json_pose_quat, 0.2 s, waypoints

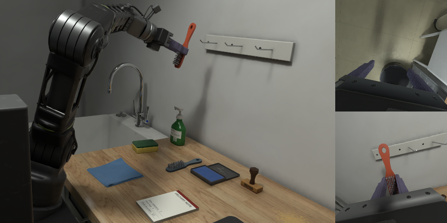R 171 -696 419, 0 -93 -36, -100 0 1, 30. L 549 198 158, 0 0 -100, 0 -100 0, 110. Camera -697 0 492, 77 -58 -27, -58 -81 8
{"right": {"position": [0.171, -0.696, 0.419], "rotation": [0.401, 0.586, -0.581, 0.397], "gripper": 0.030}, "left": {"position": [0.549, 0.198, 0.158], "rotation": [0.000, -1.000, 0.000, 0.000], "gripper": 0.110}}

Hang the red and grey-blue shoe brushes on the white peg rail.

{"right": {"position": [0.172, -0.698, 0.424], "rotation": [0.404, 0.578, -0.582, 0.404], "gripper": 0.001}}
